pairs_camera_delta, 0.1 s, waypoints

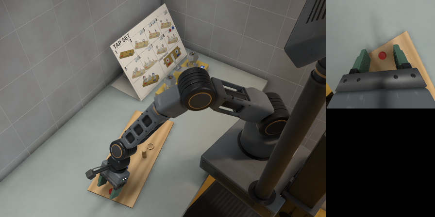R -199 291 1128, -34 84 43, -72 -53 45, 60. Base. Camera 1938, 0 -65 -76

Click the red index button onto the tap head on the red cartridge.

position x=+0 y=+13 z=+15 rotation rx=+0.1 ry=+0.2 rz=+0.6 grip=-21 | base forward=+0 left=+0 turn_left=+0.0
